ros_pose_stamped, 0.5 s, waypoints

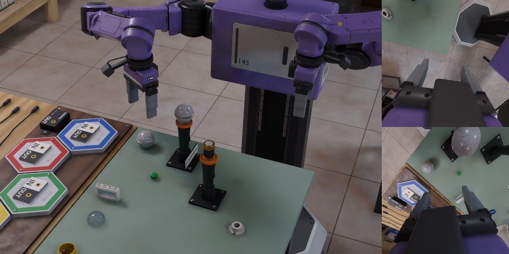R 436 -243 203, 0 1 -100, 52 86 1, 80. L 301 160 232, 0 -1 -100, -100 -4 0, 80. Camera 1642 399 1118, -75 -31 -59, -39 92 0
right_pose: {position: {x: 0.4355, y: -0.2433, z: 0.2031}, orientation: {x: 0.268, y: 0.963, z: 0.004, w: 0.001}}
right_gripper: {position: 0.0804}
left_pose: {position: {x: 0.3006, y: 0.1596, z: 0.2321}, orientation: {x: 0.720, y: -0.694, z: 0.002, w: 0.002}}
left_gripper: {position: 0.0804}

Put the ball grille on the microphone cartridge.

right_pose: {position: {x: 0.3601, y: -0.2792, z: 0.0801}, orientation: {x: 0.029, y: 1.000, z: 0.001, w: -0.001}}
left_pose: {position: {x: 0.3006, y: 0.1597, z: 0.2322}, orientation: {x: 0.720, y: -0.694, z: 0.002, w: 0.002}}
